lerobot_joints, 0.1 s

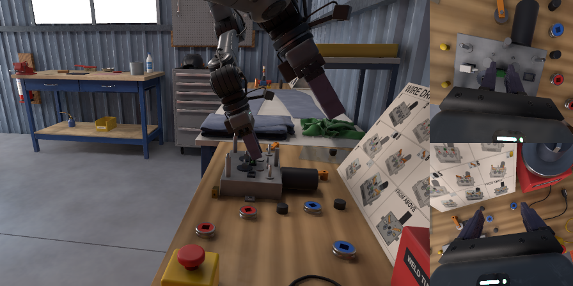R joints 9 46 -46 122 -24 -78 -94, 415 -214 252, 54 -14 -83, -11 -99 10, 80. L joints 23 20 -97 93 10 -73 -94, 281 0 80, 41 0 -91, -1 -100 0, 24. Torso joints 715. Base. Camera 291 -775 359, -15 94 -31, 99 16 0
{"right_j1.pos": 8.7, "right_j2.pos": 46.2, "right_j3.pos": -46.3, "right_j4.pos": 122.3, "right_j5.pos": -24.1, "right_j6.pos": -78.1, "right_j7.pos": -93.7, "right_grip.pos": 85, "left_j1.pos": 23.5, "left_j2.pos": 20.4, "left_j3.pos": -96.5, "left_j4.pos": 93.4, "left_j5.pos": 10.0, "left_j6.pos": -72.9, "left_j7.pos": -93.9, "left_grip.pos": 26, "t1.pos": 715.3, "forward.pos": 0.0, "left.pos": 0.0, "turn_left.pos": 0.0}

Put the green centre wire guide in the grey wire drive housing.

{"right_j1.pos": 3.0, "right_j2.pos": 41.8, "right_j3.pos": -42.2, "right_j4.pos": 121.8, "right_j5.pos": -35.8, "right_j6.pos": -79.4, "right_j7.pos": -102.9, "right_grip.pos": 50, "left_j1.pos": 22.9, "left_j2.pos": 24.9, "left_j3.pos": -94.3, "left_j4.pos": 100.4, "left_j5.pos": 10.8, "left_j6.pos": -74.8, "left_j7.pos": -92.3, "left_grip.pos": 30, "t1.pos": 715.4, "forward.pos": 0.1, "left.pos": 0.0, "turn_left.pos": 0.0}
